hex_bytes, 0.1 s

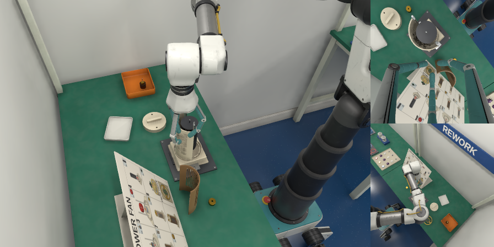R 12 731 547, 3 100 2, 57 0 -82, 30, tips 0 -20 200, 19 11 200, -19 11 200. Base. Camera 979, 2 78 63, 100 -3 0

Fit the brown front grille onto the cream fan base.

81A87E8277FA7F8A49D41800800800800800800800800800800800800
